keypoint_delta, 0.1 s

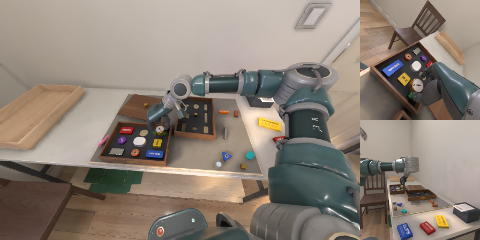R -91 426 320, 1 100 1, -99 1 -15, 23, tips 15 21 124, 15 72 125, 6 45 62, -10 43 56, -22 42 51. Base. Head -14 49. Camera 515, 0 76 66, 100 0 0

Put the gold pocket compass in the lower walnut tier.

R450501516482501497512501501t502517496i502483496m500500500r500500500l500500500 B500500500 E501500
